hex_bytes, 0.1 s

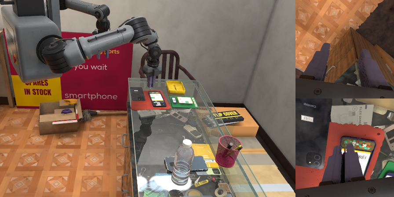R 83 703 1380, 0 100 0, 86 0 51, 9. L -234 662 1649, 0 100 0, 83 0 56, 50. Base. Camera 1723, 5 50 87, 100 -9 0

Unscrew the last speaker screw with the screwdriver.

800800800800800800FFF800800800800800800771800800800
